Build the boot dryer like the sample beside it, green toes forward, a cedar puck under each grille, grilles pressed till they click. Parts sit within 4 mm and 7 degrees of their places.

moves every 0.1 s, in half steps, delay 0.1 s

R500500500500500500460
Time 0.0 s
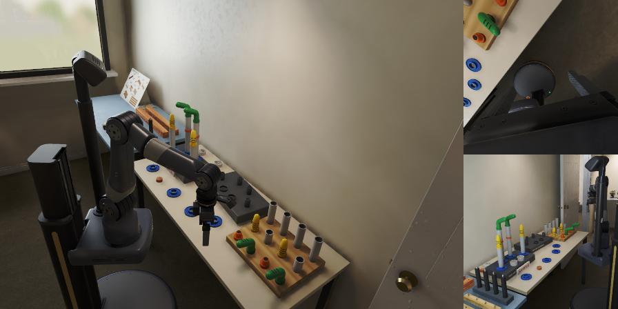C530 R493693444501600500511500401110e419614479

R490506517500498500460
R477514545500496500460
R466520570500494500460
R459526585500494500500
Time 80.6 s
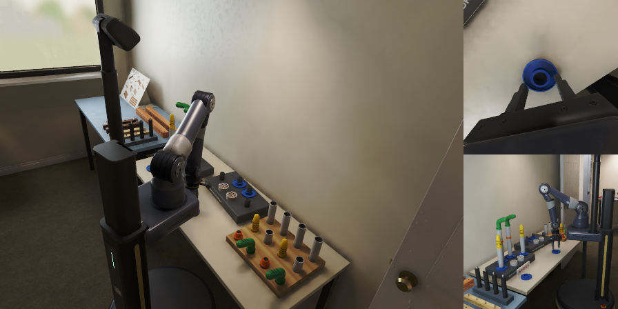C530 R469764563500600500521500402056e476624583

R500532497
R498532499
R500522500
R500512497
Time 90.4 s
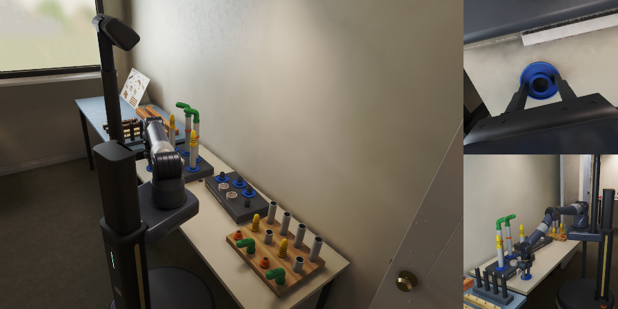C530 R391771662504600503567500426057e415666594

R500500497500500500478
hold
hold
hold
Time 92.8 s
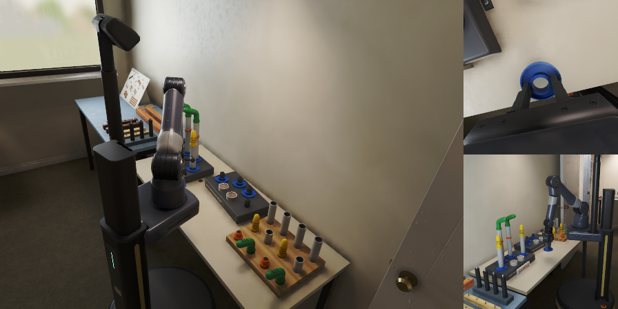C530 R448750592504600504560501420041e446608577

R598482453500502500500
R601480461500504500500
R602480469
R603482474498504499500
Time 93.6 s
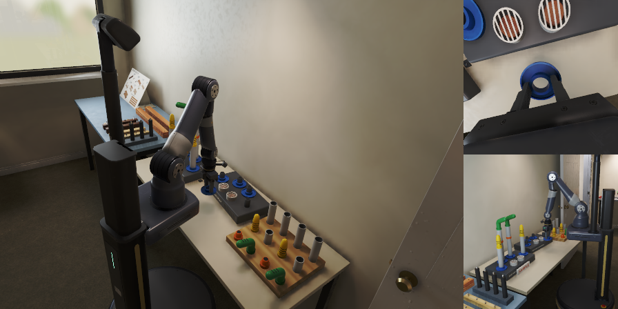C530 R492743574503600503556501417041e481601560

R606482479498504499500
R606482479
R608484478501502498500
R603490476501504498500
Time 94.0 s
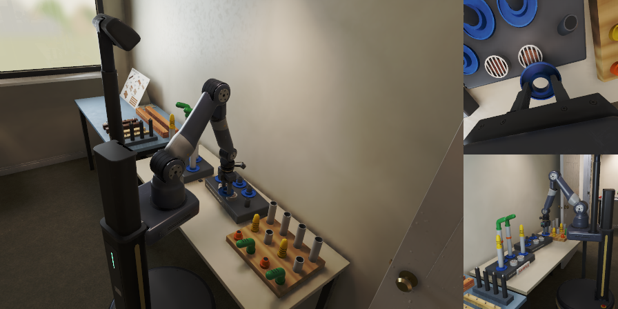C530 R515739569503600503554500416041e493601549

R594494478498504499500
R577502482498502499500
R556512488
R534512492
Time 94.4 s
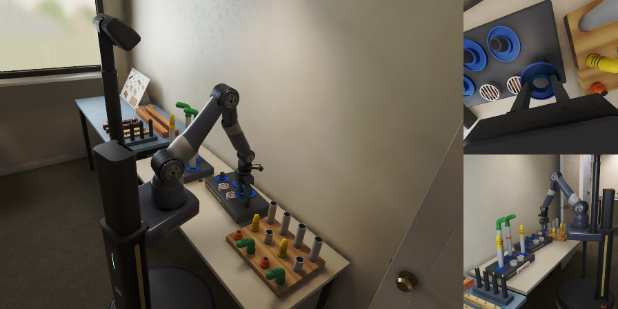C530 R536738564504600503552500415041e502604543

R511506496
hold
hold
hold
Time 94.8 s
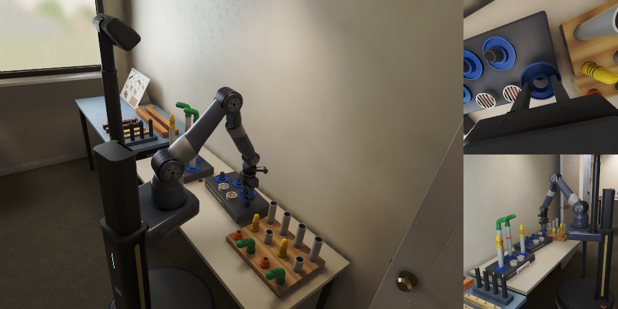C530 R540740563504600503552500415041e505606542

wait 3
R505500504
R509504508
R508512507499502502500
R502520501
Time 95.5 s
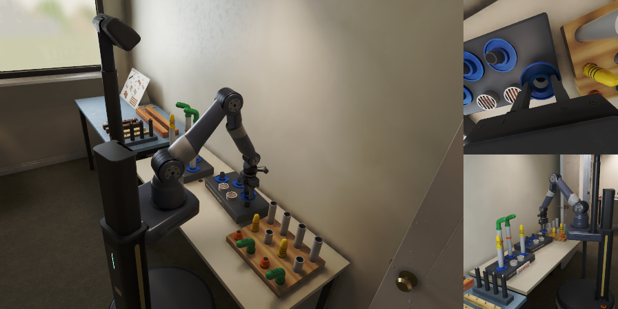C530 R542740564504600502552500415041e505607543

R498522499500500500500
R498522499
R501522498
R498524499
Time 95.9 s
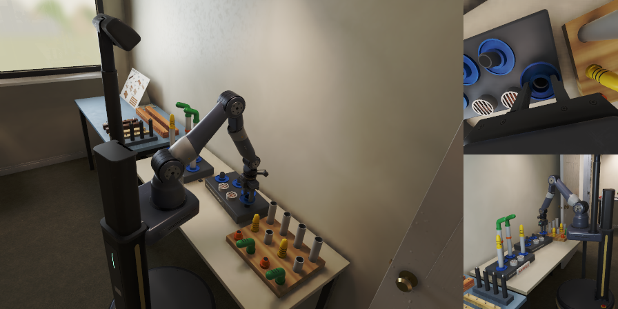C530 R542745564504600502552500414041e508610545

R498528499
R498530499
R498530499
R498526499
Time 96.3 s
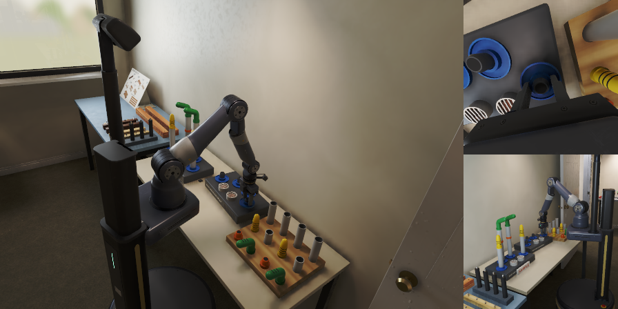C530 R542752564504600502552500414041e511615546

R498518499
R498510499
hold
R498500499
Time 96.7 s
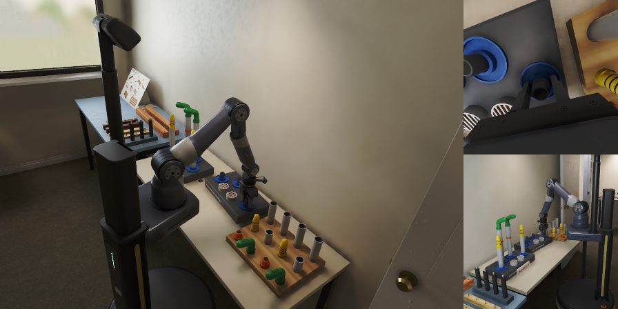C530 R542756564504600502552500414041e513618548

hold
hold
R498500499500500500510
hold
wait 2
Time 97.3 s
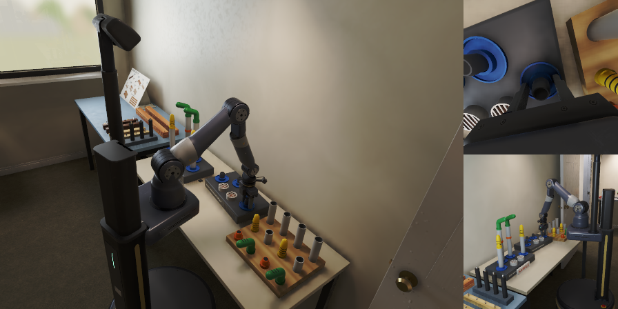C530 R542756564504600502552499414051e513618548

R500482500
R500452500
R502436491
R510438477
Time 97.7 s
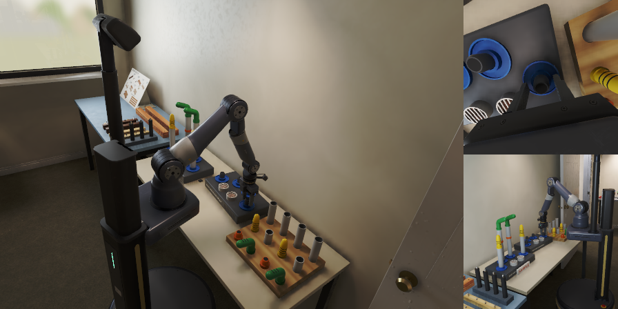C530 R542749564504600502552500415051e511615547

R523448456500498500500
R535462433
R544474416500498503500
R549480408500496503500
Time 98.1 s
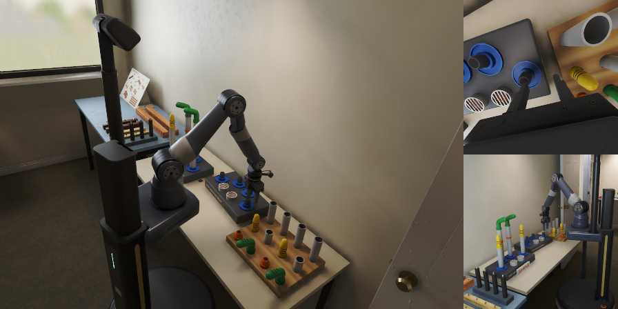C530 R548739553504600502553500415051e508607537

R551482409
R551484412497498500500
R553486413497498500500
R560486414499498502500
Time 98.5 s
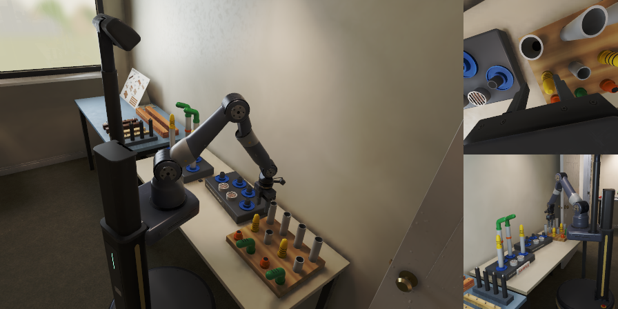C530 R559735533502600502555500416051e512606524

R566484419499496502500
R570484423
R572484427
R576486431500498500500
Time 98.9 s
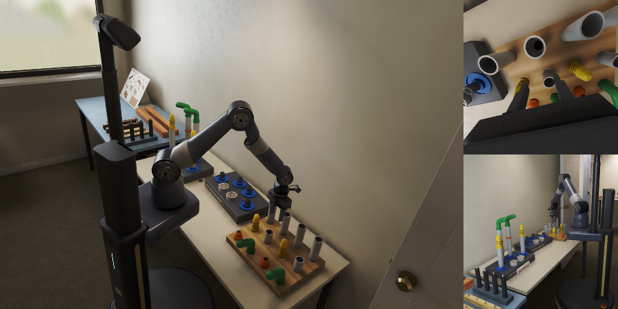C530 R574732515501600501556500417051e517609513

R582486437499496502500
R586486442
R589486445498498499500
R587488449498496499500
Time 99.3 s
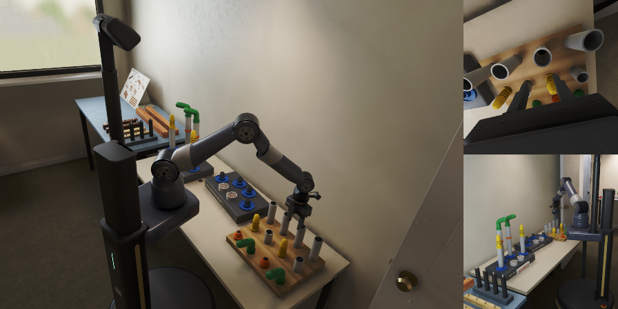C530 R592729501500600501558501419051e524618505

R586490451
R581494454500498500500
R567502460
R551512473498498499500
